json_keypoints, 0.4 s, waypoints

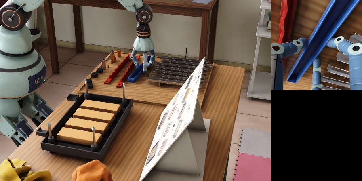R 504 160 808, 1 -1 -100, 100 -7 1, 41, tips 0 -28 147, 25 14 147, -25 15 147. Base. Camera 1011 -1388 1585, -29 82 -48, 94 33 -1
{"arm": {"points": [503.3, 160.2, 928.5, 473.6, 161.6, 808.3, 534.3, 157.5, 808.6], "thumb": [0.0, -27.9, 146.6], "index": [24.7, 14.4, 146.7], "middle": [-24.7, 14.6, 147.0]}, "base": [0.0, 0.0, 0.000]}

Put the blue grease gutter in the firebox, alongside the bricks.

{"arm": {"points": [502.9, 160.3, 929.4, 484.5, 160.9, 809.3, 522.6, 158.3, 809.5], "thumb": [0.0, -16.7, 142.6], "index": [12.4, 6.2, 140.9], "middle": [-12.1, 5.3, 141.2]}, "base": [-0.5, 0.2, 0.000]}
